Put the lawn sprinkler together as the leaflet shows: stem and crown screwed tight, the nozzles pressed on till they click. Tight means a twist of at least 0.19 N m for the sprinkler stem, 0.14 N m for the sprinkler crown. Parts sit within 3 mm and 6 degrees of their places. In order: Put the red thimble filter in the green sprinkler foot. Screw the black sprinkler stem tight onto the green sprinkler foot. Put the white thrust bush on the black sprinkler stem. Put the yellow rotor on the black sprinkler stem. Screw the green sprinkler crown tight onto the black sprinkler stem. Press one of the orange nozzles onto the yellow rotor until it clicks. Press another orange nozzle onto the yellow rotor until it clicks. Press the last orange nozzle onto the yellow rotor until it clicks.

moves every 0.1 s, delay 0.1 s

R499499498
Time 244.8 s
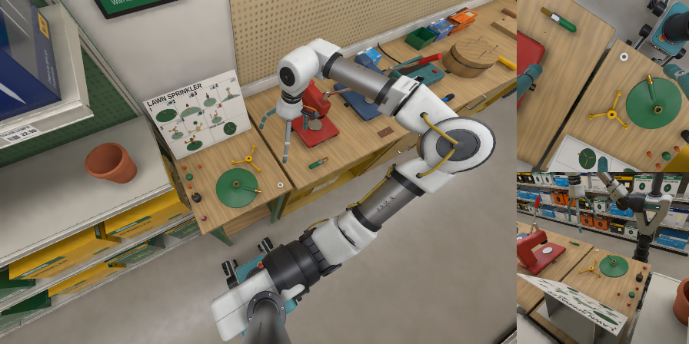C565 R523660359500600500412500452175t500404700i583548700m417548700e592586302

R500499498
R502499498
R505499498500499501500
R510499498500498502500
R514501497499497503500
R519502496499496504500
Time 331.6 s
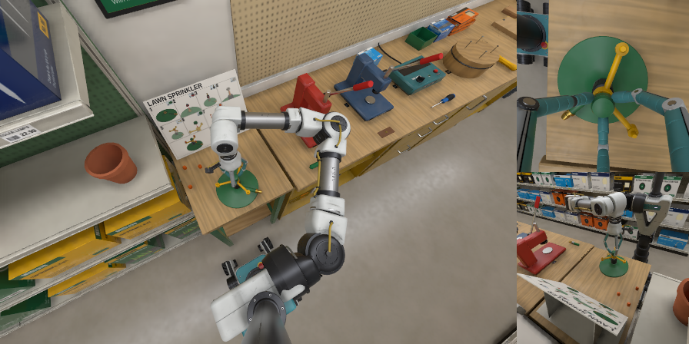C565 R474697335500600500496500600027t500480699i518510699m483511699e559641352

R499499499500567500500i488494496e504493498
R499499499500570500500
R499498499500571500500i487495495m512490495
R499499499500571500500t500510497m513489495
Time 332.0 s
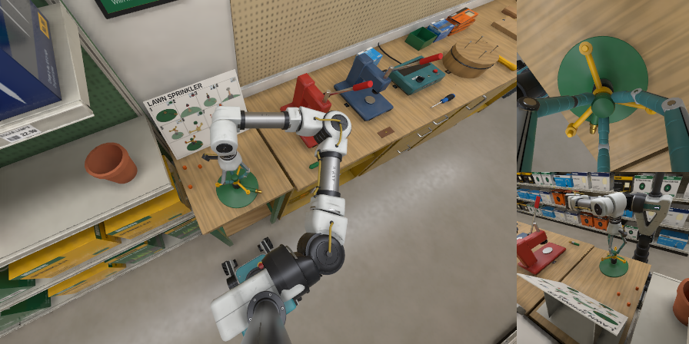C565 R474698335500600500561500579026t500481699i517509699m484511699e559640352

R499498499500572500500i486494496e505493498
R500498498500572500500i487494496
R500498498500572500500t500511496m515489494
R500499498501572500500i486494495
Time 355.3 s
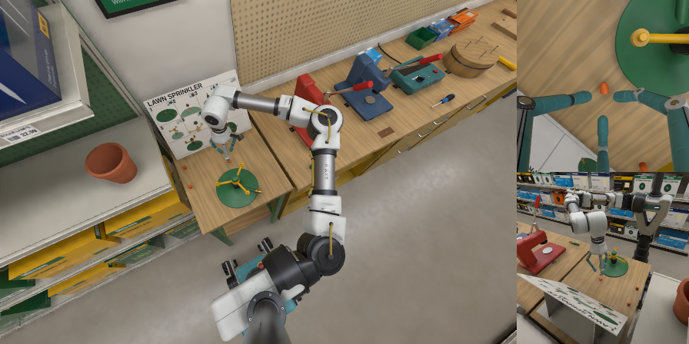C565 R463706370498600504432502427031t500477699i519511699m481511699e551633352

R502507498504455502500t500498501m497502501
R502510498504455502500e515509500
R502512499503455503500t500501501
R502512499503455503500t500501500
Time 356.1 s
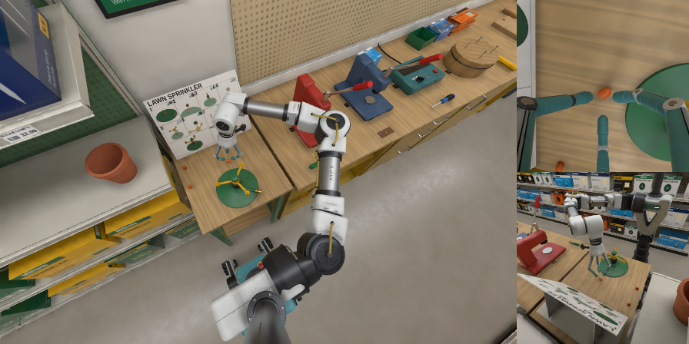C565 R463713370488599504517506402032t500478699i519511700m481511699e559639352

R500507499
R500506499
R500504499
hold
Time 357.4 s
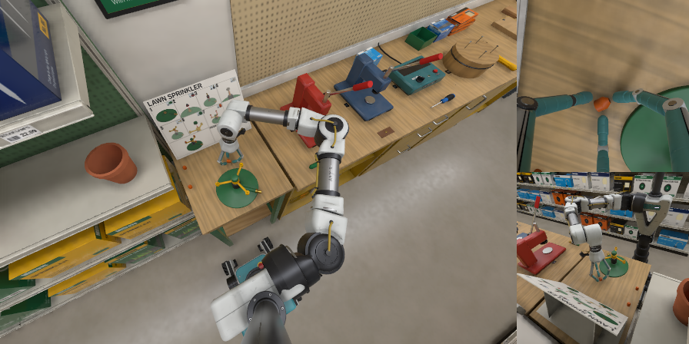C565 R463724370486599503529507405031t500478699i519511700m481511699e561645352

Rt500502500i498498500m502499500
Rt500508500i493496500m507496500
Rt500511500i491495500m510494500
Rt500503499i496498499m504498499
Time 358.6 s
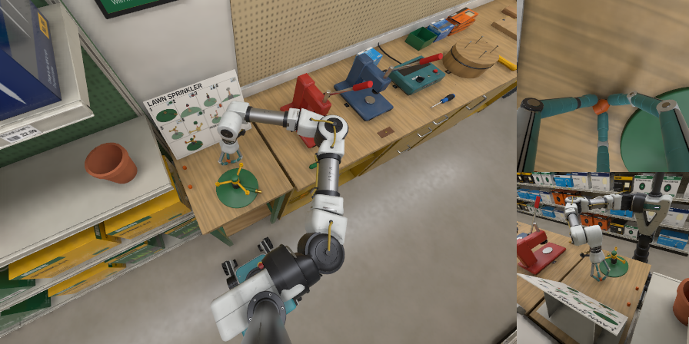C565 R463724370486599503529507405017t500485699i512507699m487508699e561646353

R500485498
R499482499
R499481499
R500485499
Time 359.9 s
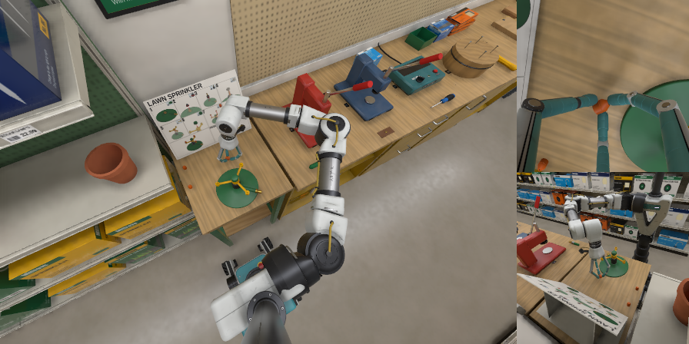C565 R463717370486599503529507405017t500485699i512507699m487508699e561643352

R498499503499472489500
R499499504500466486500
R499498505501463485500
R499498505503463485500t500505499i495497499m506495498
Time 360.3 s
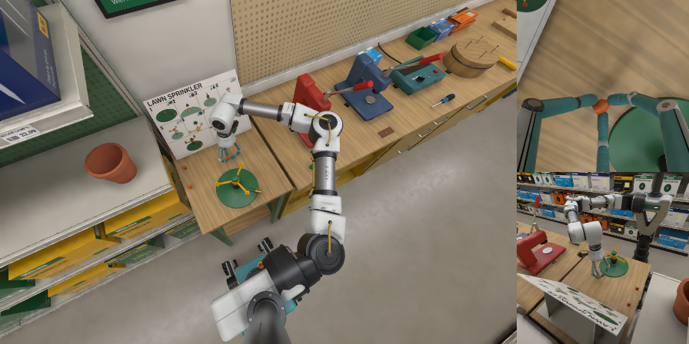C565 R464717370497600500555502417017t500485699i512507699m487508699e554641353

R500498506505462485500i494497498
R500499507506462485500e473488499
R502499507508462486500t500504499i496498499m506496498
R502499507509462486500
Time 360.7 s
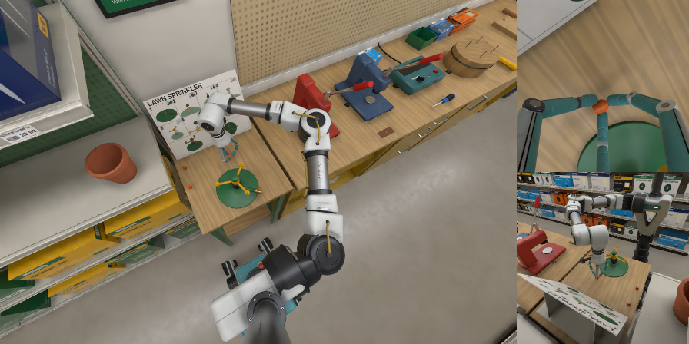C565 R465717373512599506583494445016t500485700i511507699m486507699e545639353

R503499507510462488500
R503499507511462489500
R504500507512462490500
R505500507513462491500
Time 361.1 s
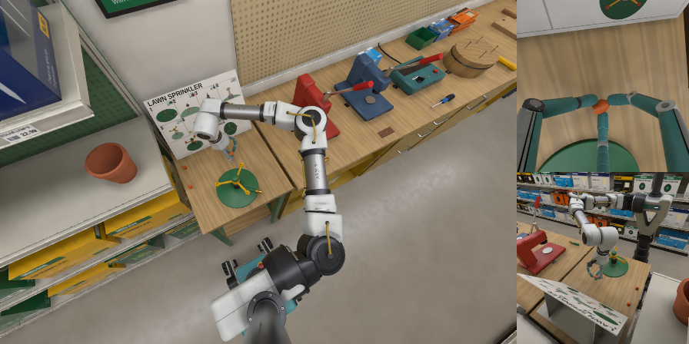C565 R467717377519596523597486481016t500485700i512507700m487508699e541635353

R505500507514462493500
R506501506514462494500
R507501507515462496500
R507501507515462498500e537496496
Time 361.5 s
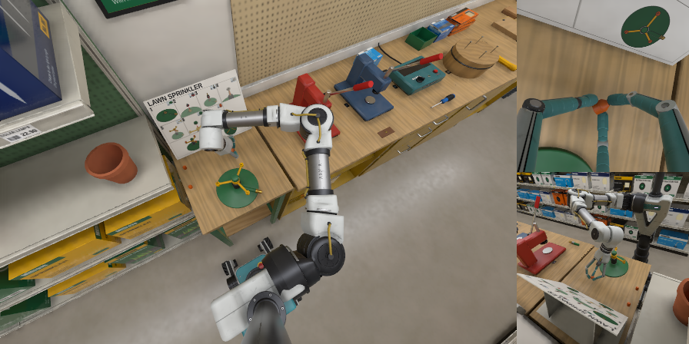C565 R468717381512589543596478519016t500485700i511507700m487508699e545632352

R508502507515462499500e545497494
R508502507515462501500
R509503507515462502500t500505498i495497498m507495497
R509503508515462504500t500504498i496497498
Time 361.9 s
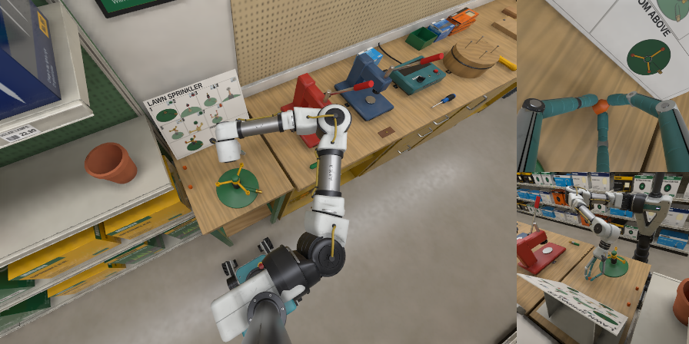C565 R469717385492581558581471551016t500485700i511507700m487508699e557630350

R509503507515462505500m506496498
R509504507514462507500t500504499e573522477
R509504506513462508500i496499499
R508505506512462509500
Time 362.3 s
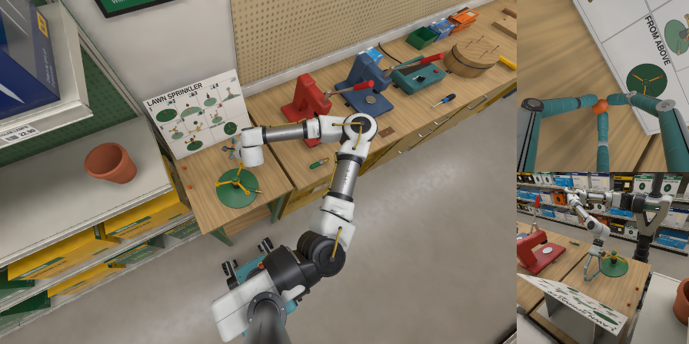C565 R470718388463570561556465575016t500485699i511506699m487508699e577636346

R507505504511465510500
R506504503509470509500t500505498i495497498m507494497
R504503502507475509500
R502502499505478508500
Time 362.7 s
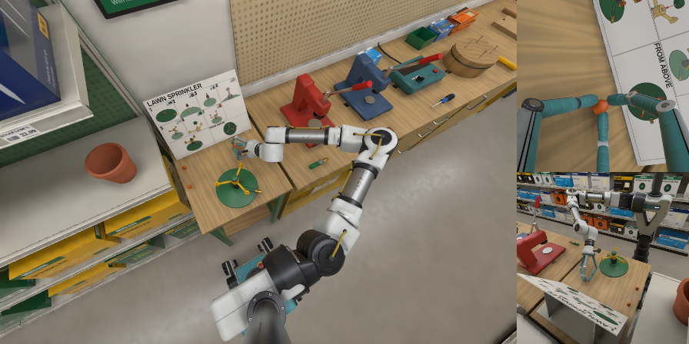C565 R469720389437560549530460587015t500486699i511506699m487508699e595643337

R501500502504483507500t500505499
hold
R500497504
hold
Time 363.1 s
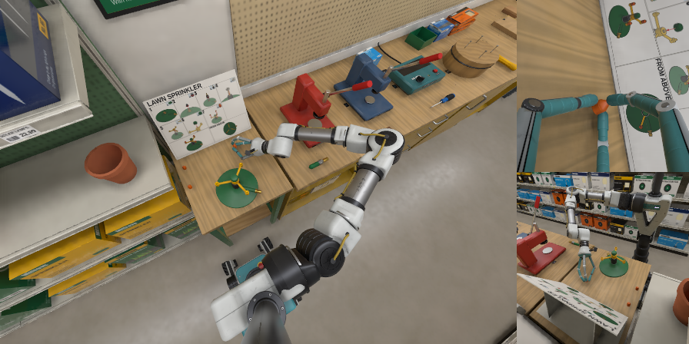C565 R469720390426554540517458589015t500486699i511506699m487508699e598641334

R499499498
hold
hold
hold
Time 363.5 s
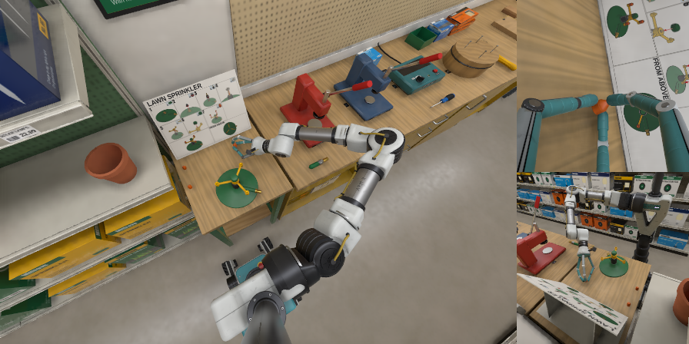C565 R470720390425553539517458589015t500486699i511506699m487508699e598639334

R497505496
R497509496
R498511496
R498509496t500504499i497499499m505495498e502512501
Rt500501500i499500500m502498500e502509500
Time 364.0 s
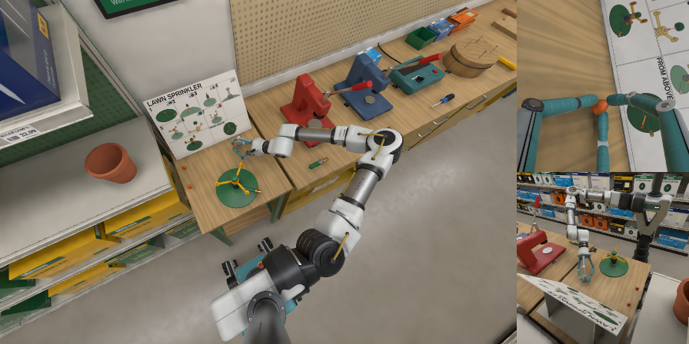C565 R469722390425553539517458589015t500486699i511506699m487508699e598641335

Rt500499500i501500500m499500500
Rt500499500i501501500m499501500
Rt500498500i502501500m499501500
Rt500498500i502501500m498501500
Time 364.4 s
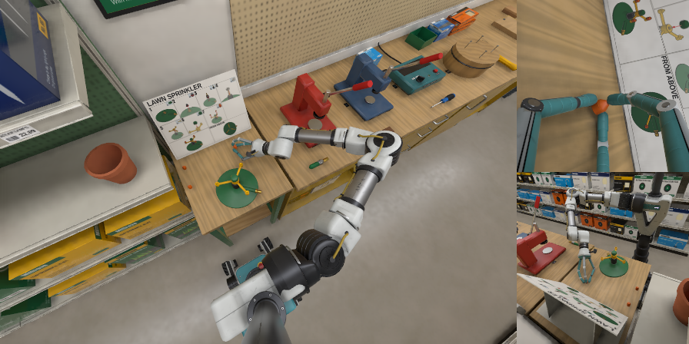C565 R470723390425553539517458589018t500484699i512507699m486508699e599643335

Rt500496500i504502500m497502500
Ri504503500
Ri504502500
Rt500499500m499500500
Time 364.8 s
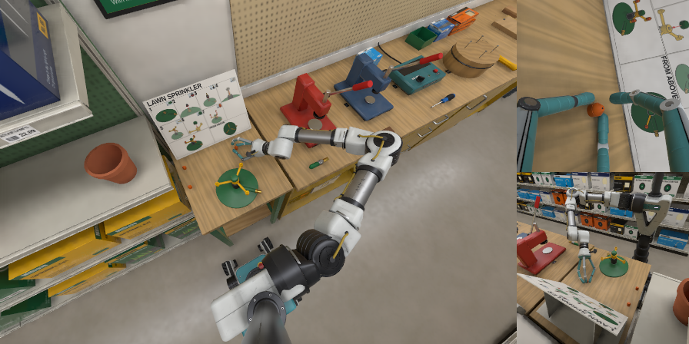C565 R470723390425553539517458589026t500480699i516509699m483510700e599644335

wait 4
R498500497
R497500496
hold
hold
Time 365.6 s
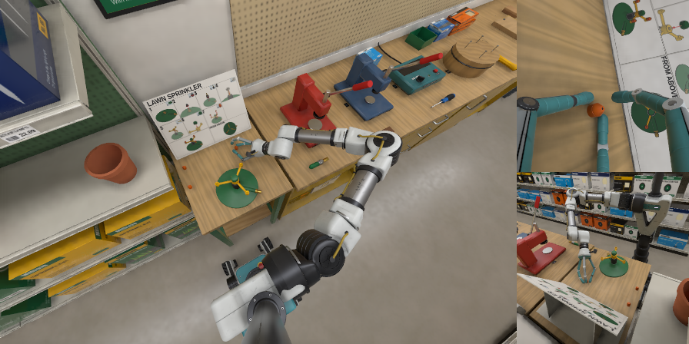C565 R469723390425553539517458589029t500479699i518510699m482510700e599644335

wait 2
Rt500497500i503502500m497501500
R499498497t500495500i505503500m495503500e502502500
R500497497t500494500e504503498
R503494495t500495500m496502500e508504495
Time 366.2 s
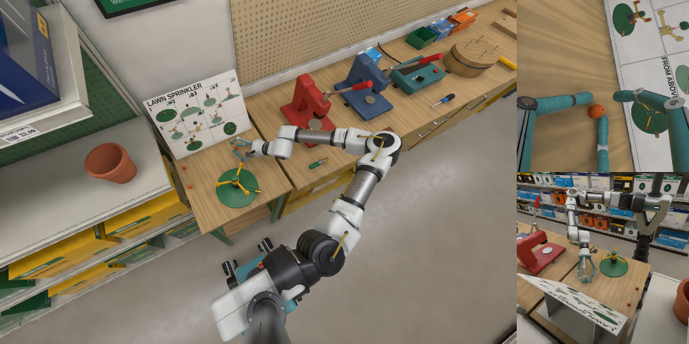C565 R469723389425553539517458589034t500477699i521512699m480512699e599644335

R509484492e518507487
R514475489500500499500m500499500e526510479
R511475490498500494500t500501500m501500500e518506484
R504482494494500488500t500502500i499500500m501499500e503500499
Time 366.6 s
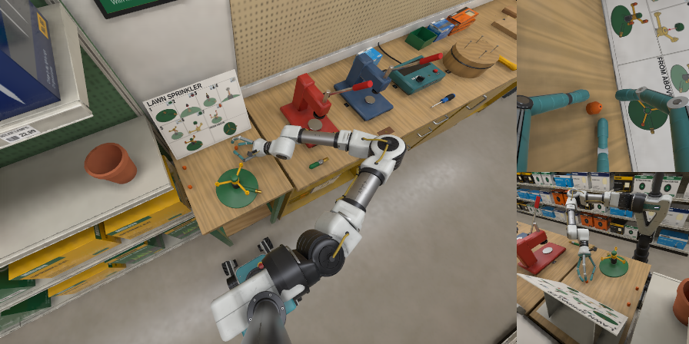C565 R472719388425553539517458589041t500472699i523513699m477513699e603646331

R497490497491499483500t500503499i496498499m504498499
R493493500490499480500t500505499i493496498m507496498
R492494500489499479500t500501500i499499500m502499500
R492494501489500479500t500503500i497498500m504498500
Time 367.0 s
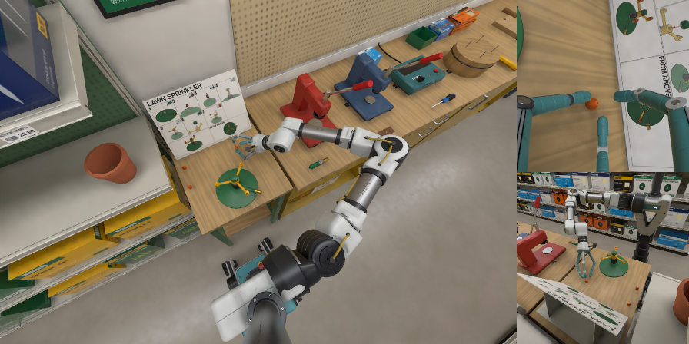C565 R473716387434567535511463592032t500476698i519511698m481511698e602644332

R491495502489500479500t500498501i503502501m496502501
R491495502489500479500i503502501
R491495503490500479500t500498501m496502501
R491496502490500479500t500501500m500501500
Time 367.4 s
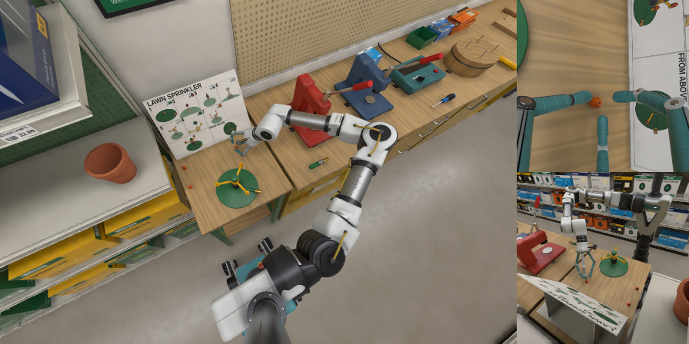C565 R472716387450583525503473596035t500476699i520511699m480511699e590636339

R491496503490500479500t500501500
R491497502489500479500
R491497502489501478500i499500500
R492498502489500478500
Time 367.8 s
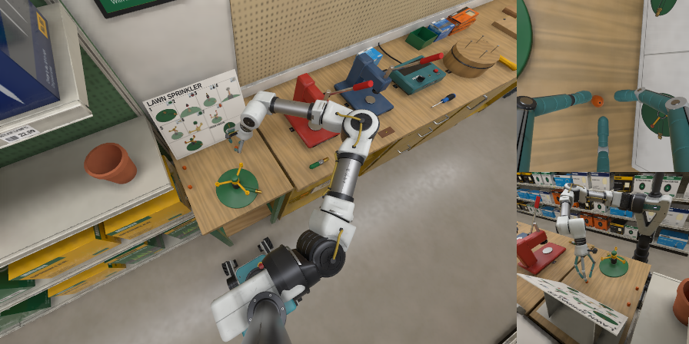C565 R471716388470594515498484599036t500476699i521512699m479513699e574630345

R492498502490500479500
R493499501491500480500
R495499500493500485500
hold
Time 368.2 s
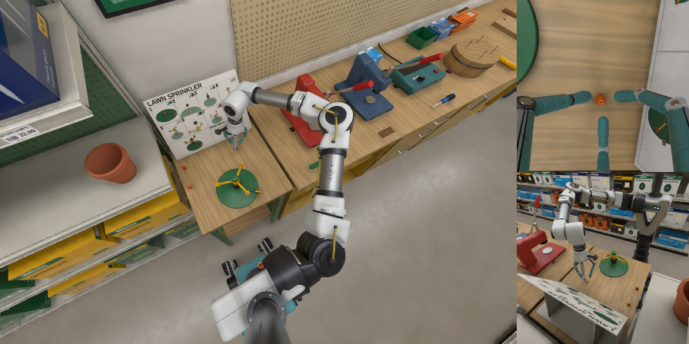C565 R471716388492600504496496600035t500476699i520512699m479513699e556626349

hold
hold
hold
hold
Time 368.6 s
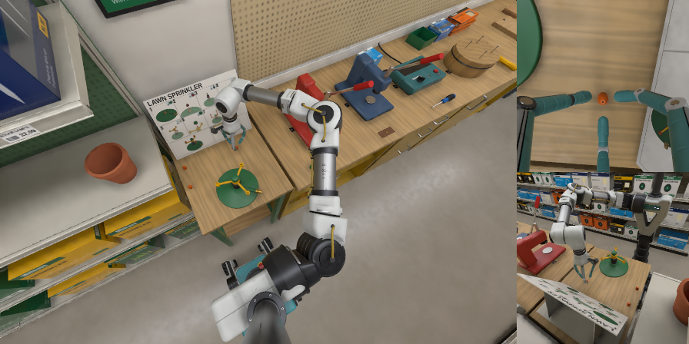C565 R471716388500600500496500600035t500476699i520512699m479513699e550626350

hold
hold
R500498499
R501498500
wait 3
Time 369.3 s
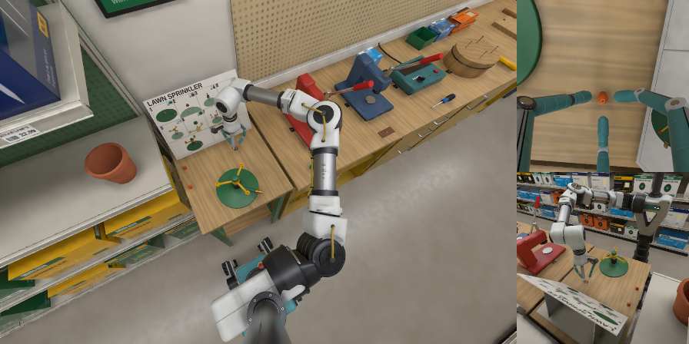C565 R471716389500600500496500600035t500476699i520512699m479513699e550626350

hold
R500507498e498502501
R500516498
R500522498
R500521498
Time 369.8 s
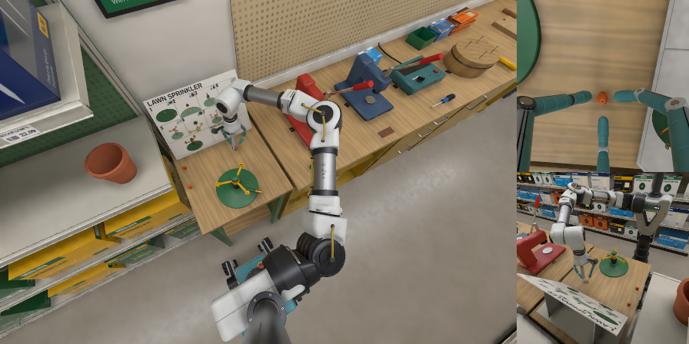C565 R471718389500600500496500600035t500476699i520512699m479513699e550627350

R500514498
R500507498
hold
Rt500503500i498499500m501499500
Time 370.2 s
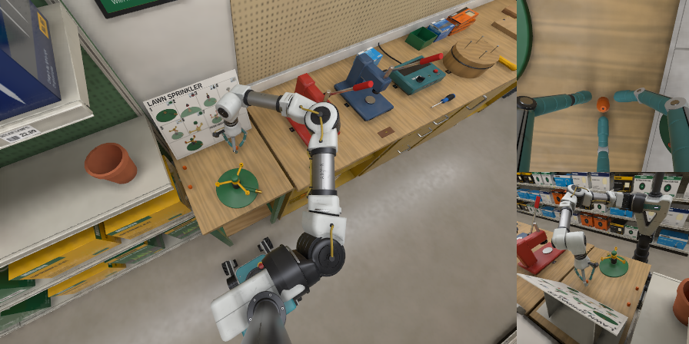C565 R471724389500600500496500600035t500476699i520512699m479513699e549629351

Rt500508500i493496500m506496500
Rt500511500i491494500m509494500
Rt500503499i497498499m503498499
Rt500507498i491495497m509495497
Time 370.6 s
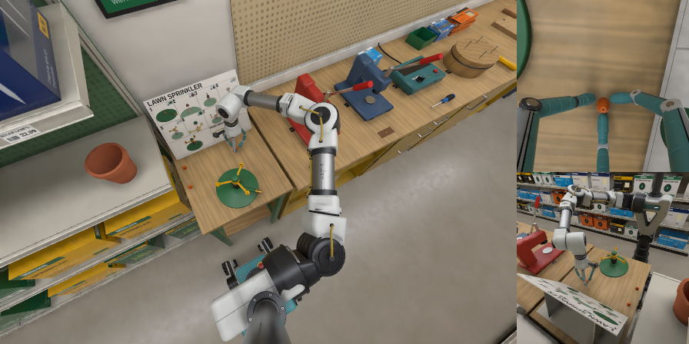C565 R471724389500600500496500600020t500484700i514508699m485509699e549629351

Rt500502500i498499500m503498500
Rt500502500i498499500m502499500
Rt500505498i492495497m507496497
R500498499t500509496i487492494m512493495
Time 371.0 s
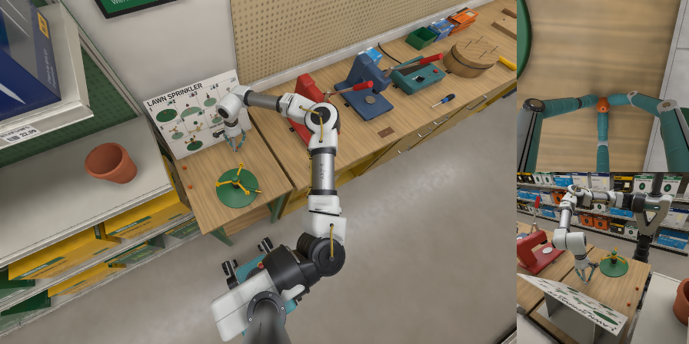C565 R471724389500600500496500600015t500487699i512507699m488507699e549629351

R499494499i488493495
R499488499
R499480499
R499475498
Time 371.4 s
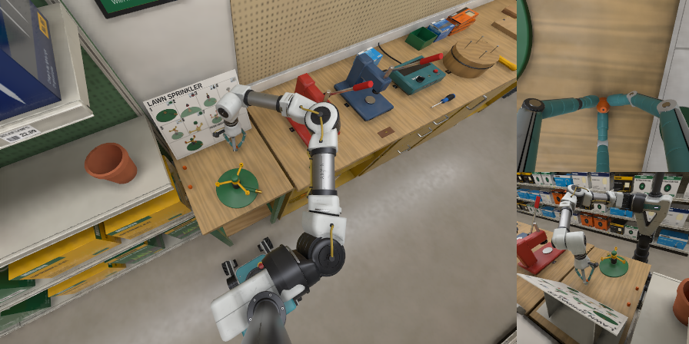C565 R471723389500600500496500600013t500488698i511506698m489506698e549629351

R500478498t500507498
hold
hold
hold
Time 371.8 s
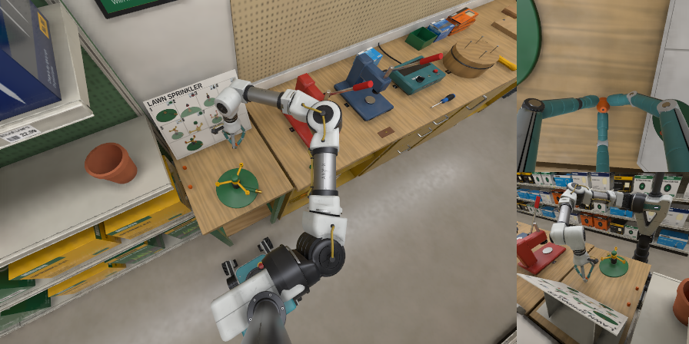C565 R471717389500600500496500600013t500488698i511506698m489506698e550626350

hold
R500483496
R502467491
R504452480e513476490
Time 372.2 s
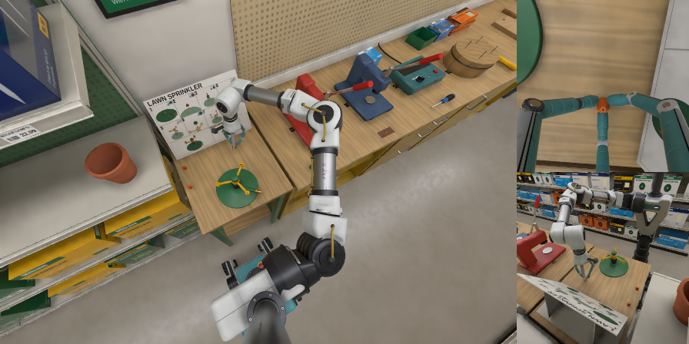C565 R471716389500600500496500600013t500488698i511506698m489506698e550626350

R508447468m511495496
R511452455
R514460445
R516471438
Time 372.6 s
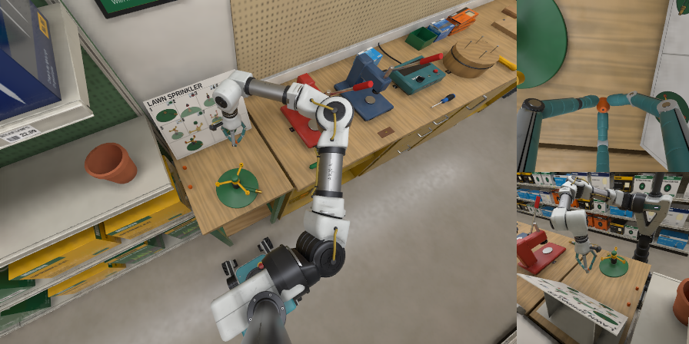C565 R473702381500600500496500600013t500488698i511506698m489507698e555618347

R517480435e530485486
R516492439
R513500447
R509504464
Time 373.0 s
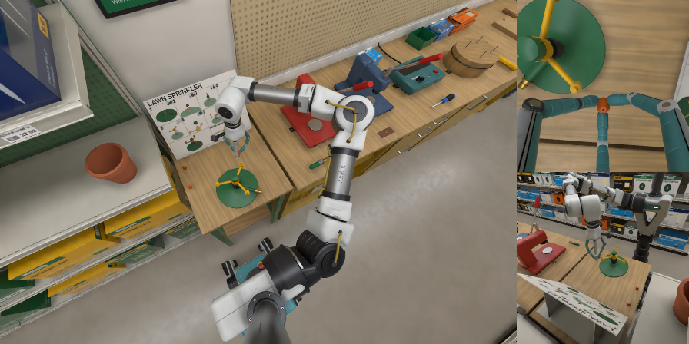C565 R478694362500600501496499600013t500488698i511506698m489507698e564613342

R504503480
hold
hold
hold
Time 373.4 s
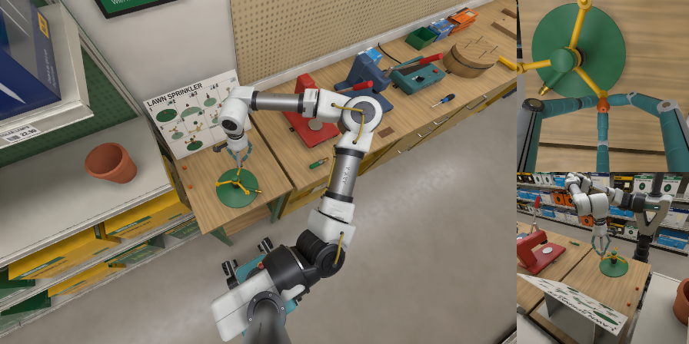C565 R480696354500600500496500600013t500488698i511506698m489507698e567612341

hold
R500505499499500500500
R500511500498500501500
R500514501497500501500
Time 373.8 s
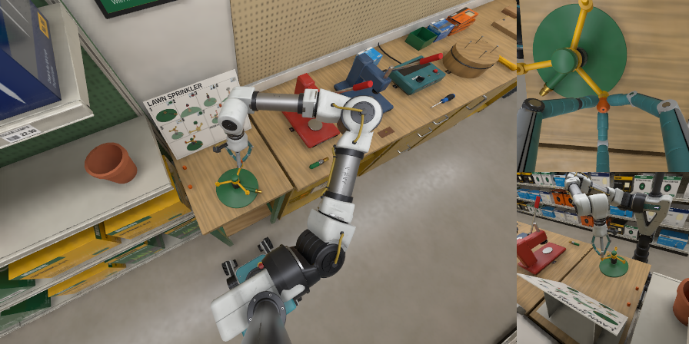C565 R480696354500600499496501600013t500488698i511506698m489507698e567612341

R500513501497500501500
R500511500497500501500i488494495m512496496
R500510499
R500510499
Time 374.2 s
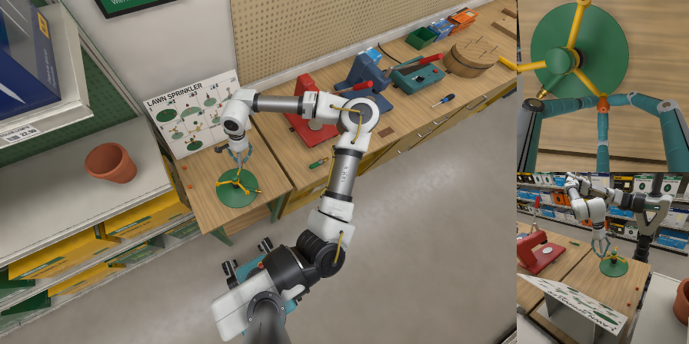C565 R480700354499600496496504600012t500488698i511506698m489507698e568615343

R500511499
hold
hold
hold
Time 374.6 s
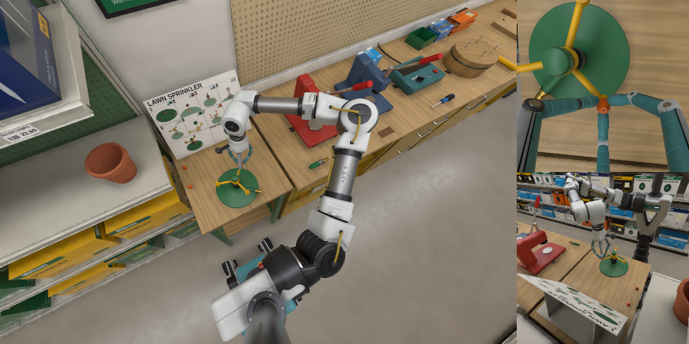C565 R480702354498600495496504600012t500488698i511506698m489507698e568617344

hold
R499498498503500499500
R499493497505500498500t500505499i491495498m508496498
R499492497t500502499i497498499m503499499e499490496
Rt500499500i500500499m499500500
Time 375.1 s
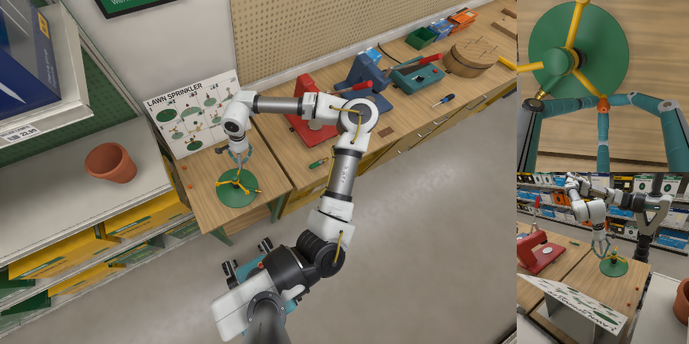C565 R480701354499600497496503600013t500488698i512506698m489507698e567616343

Ri501501500m499501500
Rt500498500i501501500m499501500
Rt500498500i501501500m498501500
Rt500496500i503502500m497502500
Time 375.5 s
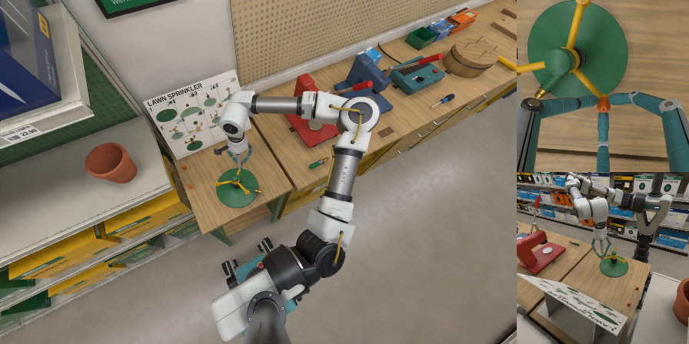C565 R480700354500600500496500600017t500486698i513508698m488508698e567614342

Rt500496500m497502500
Rt500496501i503502501m496502501
Rt500496501i503502501
R499496498500503500500m497501501
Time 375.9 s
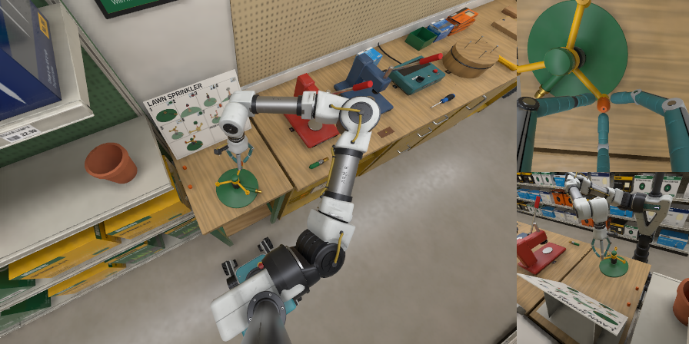C565 R480700354500600500496500600025t500481698i517509698m484510698e567614342

R496483498500515500500
R490470499500530500500t500499500i501501500
R472469502501542500500m499500500e473478495
R452477504500548500500e454478498
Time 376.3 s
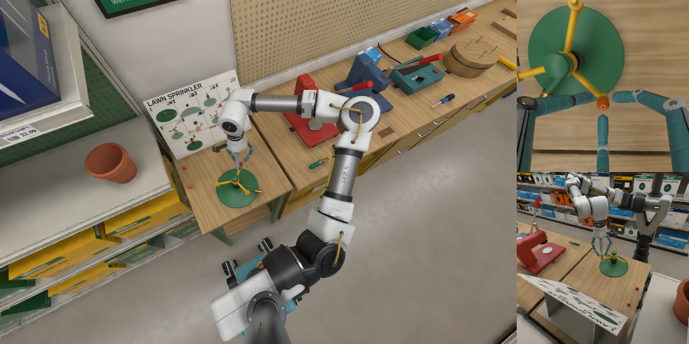C565 R479697354500600500508500600031t500478699i519511699m481511699e566612341

R436490506500550500500e437482501
R428498507500550500500t500499500i501500500m499501500
R426504507501550500500e429502505
R427508507501550500500e429510505
